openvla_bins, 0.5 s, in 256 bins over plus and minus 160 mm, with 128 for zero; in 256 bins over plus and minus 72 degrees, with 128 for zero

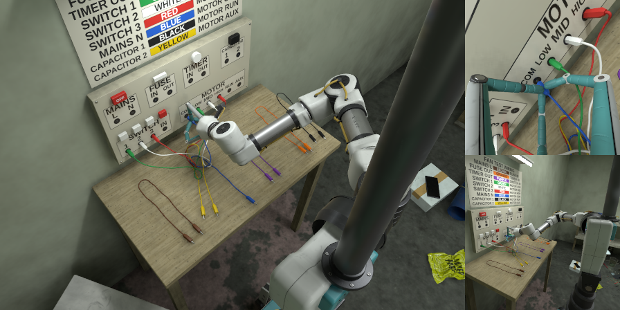R -160 -133 1274, -52 -27 81, 40 76 51, 5, tips 0 -3 163, 11 4 168, -11 5 168. Base. Camera 1036, 1 -60 -80

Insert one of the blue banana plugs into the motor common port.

128 128 127 131 126 129 0 128 128 128 128 128 128 128 128 128 128 128 128
